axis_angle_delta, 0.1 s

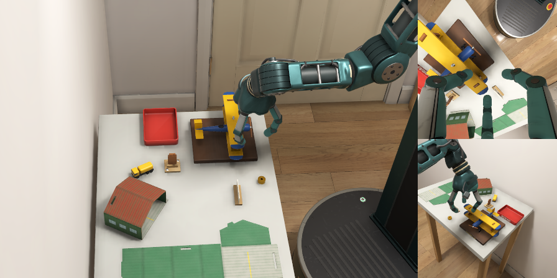R 464 -138 115, 0 0 -100, 5 100 1, 63, tips 0 -40 153, 34 20 153, -35 20 153. Base. Camera 1143 824 1362, -34 -58 -74, -88 47 4

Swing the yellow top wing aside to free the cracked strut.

position: -0.2 -3.7 0.0; rotation: 0.00 0.00 -1.00 25.5; gripper: 6.5; thumb: 0.0 -0.1 0.0; index: 0.0 0.0 0.0; middle: -0.1 0.1 0.0
base: 0.0 0.0 0.0
